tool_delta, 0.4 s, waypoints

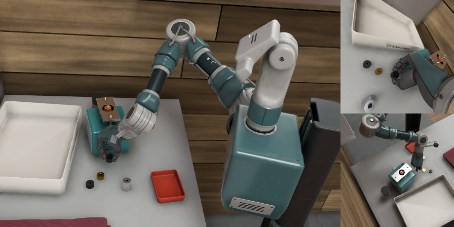R -106 890 944, 1 100 -1, -83 2 55, 16, tips 13 28 124, 25 59 125, 6 60 125, -10 43 56, -22 42 51. Base. Camera 953, 6 59 80, 99 -11 0

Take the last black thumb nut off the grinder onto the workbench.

R499500544500500500485t504523493i498490497m500489495r500500500l501499501 B500500500
